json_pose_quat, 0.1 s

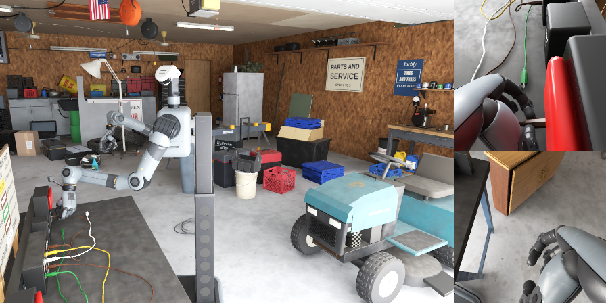R 470 -256 1126, -41 21 -89, 91 -1 -42, 11, tips 17 27 107, 26 65 109, 6 44 75, -13 40 67. L 600 262 919, 54 1 -84, 63 -67 39, 0, tips 16 -34 108, 25 -56 109, 6 -45 64, -14 -42 57. Base. Camera -84 1728 1597, -9 -97 -24, -100 9 1
{"right": {"position": [0.470, -0.256, 1.126], "rotation": [0.225, -0.705, -0.667, 0.080], "gripper": 0.011, "thumb": [0.017, 0.027, 0.107], "index": [0.026, 0.065, 0.109], "middle": [0.006, 0.044, 0.075], "ring": [-0.013, 0.040, 0.067]}, "left": {"position": [0.600, 0.262, 0.919], "rotation": [0.108, 0.876, 0.392, 0.259], "gripper": 0.000, "thumb": [0.016, -0.034, 0.108], "index": [0.025, -0.056, 0.109], "middle": [0.006, -0.045, 0.064], "ring": [-0.014, -0.042, 0.057]}, "base": [0.000, 0.000, 0.000]}

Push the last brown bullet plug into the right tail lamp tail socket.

{"right": {"position": [0.471, -0.256, 1.126], "thumb": [0.016, 0.027, 0.107], "ring": [-0.013, 0.040, 0.066]}, "left": {"position": [0.602, 0.264, 0.923], "rotation": [0.108, 0.889, 0.397, 0.202], "gripper": 0.001, "thumb": [0.018, -0.042, 0.104], "index": [0.024, -0.048, 0.105], "middle": [0.006, -0.044, 0.064], "ring": [-0.013, -0.042, 0.056]}}
